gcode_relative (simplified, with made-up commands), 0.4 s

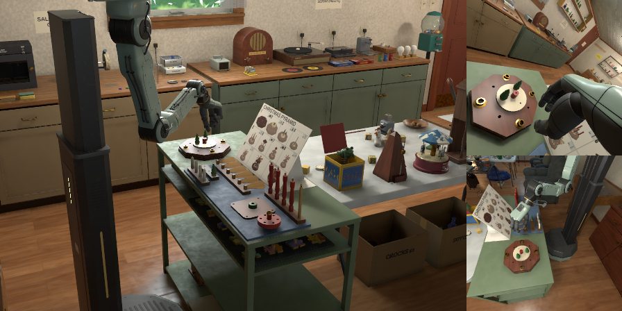R 564 334 970, 12 0 -99, 83 55 10, 30, tips 20 31 148, 31 81 150, 8 80 150, -13 48 80. Base. Camera -529 -1707 1772, 47 79 -38, 86 -51 1

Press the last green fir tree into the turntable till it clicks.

G91 G1 X-47.1 Y-84.3 Z-12.1 A1.3 B0.5 C16.3 S30.2
